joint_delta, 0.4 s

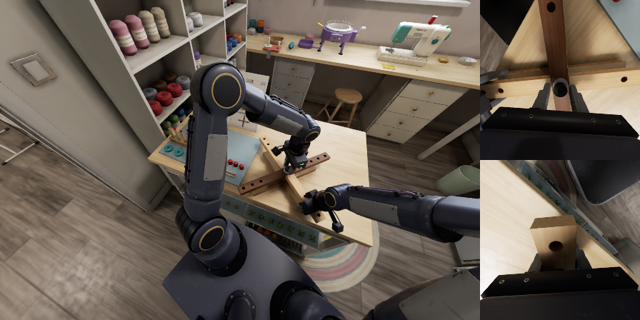R joints -22 38 2 121 -31 20 -9, 384 -21 25, 13 23 -96, -87 49 0, 44. L joints -10 34 9 100 -29 57 -4, 457 109 102, 0 0 -100, 65 76 0, 36. Torso joints 469. Base. Head 37 54. Camera 31 45 673, 47 36 -81, 61 -80 0

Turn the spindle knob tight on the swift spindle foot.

R501502500500500500500490 L419497392499563481947500 B500500500
